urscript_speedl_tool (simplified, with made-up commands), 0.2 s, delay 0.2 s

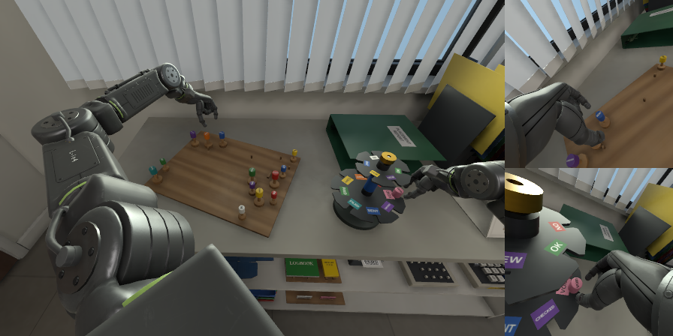R 417 437 355, -24 96 12, 45 0 89, 17, tips 13 18 104, 13 58 106, 5 37 56, -8 35 50, -18 34 45. L -150 404 648, 22 96 -15, -53 -1 -85, 30, tips 13 -9 104, 13 -67 105, 5 -37 62, -8 -34 56, -18 -33 50. Base. Head 49 45. Camera 555, 0 71 71, 100 0 0

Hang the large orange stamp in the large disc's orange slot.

right: speedl(in_tool([-0.117, -0.173, -0.086, -0.05, -0.01, 0.09]), a=5)
right: rq_move(175)
right: set_thumb([0.000, 0.000, 0.000])
right: set_index([0.000, 0.000, 0.000])
right: set_middle([0.000, -0.001, 0.009])
right: set_ring([0.000, -0.001, 0.008])
right: set_little([-0.001, 0.000, 0.005])
left: speedl(in_tool([-0.061, -0.007, 0.041, 0.03, 0.00, -0.10]), a=5)
left: rq_move(178)
left: set_thumb([0.000, 0.004, 0.000])
left: set_index([0.000, 0.003, 0.000])
left: set_middle([0.000, 0.000, 0.000])
left: set_ring([-0.005, 0.000, -0.001])
left: set_little([0.000, 0.000, 0.000])
set_base([0.000, 0.000, 0.00])
set_head([0.00, 0.00])
